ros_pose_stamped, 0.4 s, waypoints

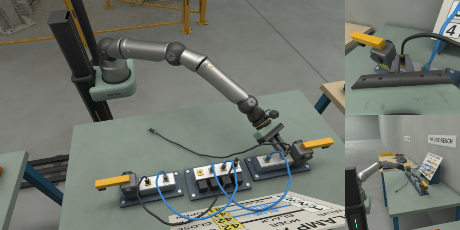R 672 -655 98, 42 -80 -42, -89 -46 1, 13. Base. Camera 201 -990 821, 9 64 -76, 98 -18 -3
pose: {position: {x: 0.6716, y: -0.6549, z: 0.0978}, orientation: {x: 0.722, y: -0.436, z: 0.459, w: 0.281}}
gripper: {position: 0.0134}
base: {forward: 0.0000, left: 0.0000, turn_left: 0.000}

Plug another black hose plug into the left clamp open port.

pose: {position: {x: 0.6718, y: -0.6554, z: 0.0798}, orientation: {x: 0.724, y: -0.437, z: 0.455, w: 0.279}}
gripper: {position: 0.0000}
base: {forward: -0.0002, left: 0.0000, turn_left: 0.000}
